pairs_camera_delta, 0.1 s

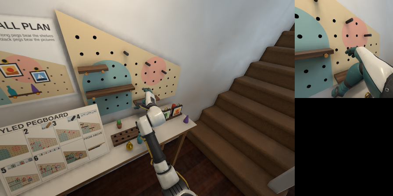R -48 1 683, -61 5 79, 37 -87 34, 96, tips 15 -21 118, 21 112 121, 4 113 121, -12 114 118, -28 111 97. Base. Head -30 27. Camera 645, 6 -84 -55

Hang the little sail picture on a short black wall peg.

position x=+29 y=+33 z=+23 rotation rx=-3.5 ry=+3.2 rz=+9.3 thumb thumb_x=+0 thumb_y=+2 thumb_z=+0 index index_x=+0 index_y=-1 index_z=+0 middle middle_x=+0 middle_y=-1 middle_z=+0 ring ring_x=+0 ring_y=+1 ring_z=+0 | base forward=+0 left=+0 turn_left=+0.0 | head pan=+0.1 tilt=+0.1
